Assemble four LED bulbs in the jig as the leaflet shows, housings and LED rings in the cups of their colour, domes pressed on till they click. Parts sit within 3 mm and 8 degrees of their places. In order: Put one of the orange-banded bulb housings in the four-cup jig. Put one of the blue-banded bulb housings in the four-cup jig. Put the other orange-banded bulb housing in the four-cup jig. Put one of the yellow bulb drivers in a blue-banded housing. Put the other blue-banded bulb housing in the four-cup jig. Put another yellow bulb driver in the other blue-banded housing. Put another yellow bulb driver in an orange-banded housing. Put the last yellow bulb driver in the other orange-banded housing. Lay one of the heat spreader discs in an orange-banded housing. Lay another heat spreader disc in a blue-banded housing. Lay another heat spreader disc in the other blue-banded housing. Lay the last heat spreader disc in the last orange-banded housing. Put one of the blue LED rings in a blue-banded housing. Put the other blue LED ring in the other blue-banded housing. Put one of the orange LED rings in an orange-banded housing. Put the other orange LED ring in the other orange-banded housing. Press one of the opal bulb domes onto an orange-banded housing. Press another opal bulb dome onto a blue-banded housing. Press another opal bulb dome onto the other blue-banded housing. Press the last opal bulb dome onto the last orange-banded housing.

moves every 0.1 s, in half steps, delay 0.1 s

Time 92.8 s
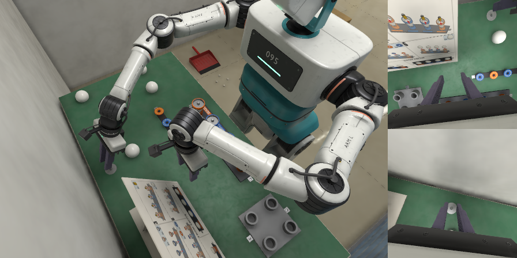C558 R420701334470592475437500578026e472622417 L495676320500600500445500584054e561613286

R500530500
R500516500
R500510500
R500506500
hold
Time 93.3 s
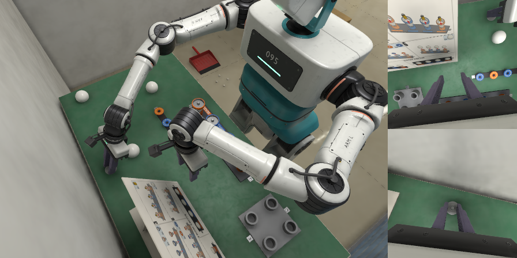C558 R420707334469592475437500578026e472625416 L494676320500600500445500584054e561613286

hold
R500500500500500500473
hold
hold
hold
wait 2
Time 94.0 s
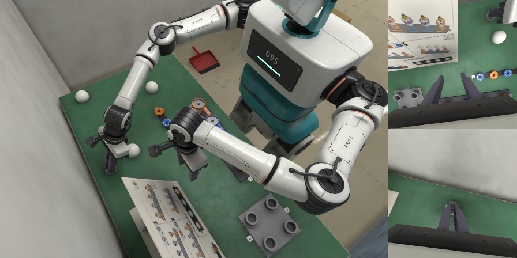C558 R420708334469592475437500578010e472625416 L494676320500600500445500584054e561613286

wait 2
R500498500501500498500
R500494500
R500482500
R502464501
R508444505
